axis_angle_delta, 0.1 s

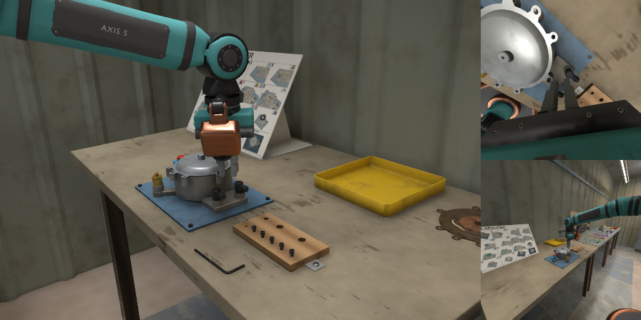R 693 -190 83, 1 0 -100, 70 -72 1, 13. Base. Camera 194 -791 383, 62 70 -34, 74 -67 -5

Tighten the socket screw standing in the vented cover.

position: -0.8 0.3 0.0; rotation: 0.00 0.04 1.00 16.2
base: 0.0 0.0 0.0
